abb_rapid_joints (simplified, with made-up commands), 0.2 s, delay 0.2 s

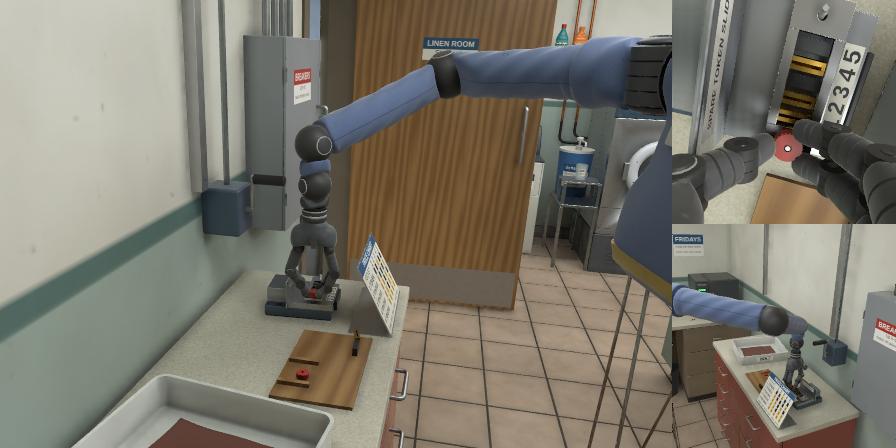R joints 88 62 -109 98 -69 -5 -56, 702 -505 83, 0 0 -100, -100 -3 0, 13, tips 0 -18 176, 15 16 178, -15 18 178. Torso joints 901. Camera 676 745 650, -2 -95 -30, -100 1 3
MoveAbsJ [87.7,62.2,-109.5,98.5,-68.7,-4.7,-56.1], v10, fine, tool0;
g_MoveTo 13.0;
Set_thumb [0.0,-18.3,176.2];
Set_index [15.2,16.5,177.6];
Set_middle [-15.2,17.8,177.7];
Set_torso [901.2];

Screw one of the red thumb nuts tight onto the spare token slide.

MoveAbsJ [85.4,62.8,-106.0,98.6,-70.0,-5.7,-10.3], v80, fine, tool0;
g_MoveTo 0.3;
Set_thumb [0.0,-8.3,172.4];
Set_index [15.2,9.8,174.9];
Set_middle [-15.2,9.4,174.9];
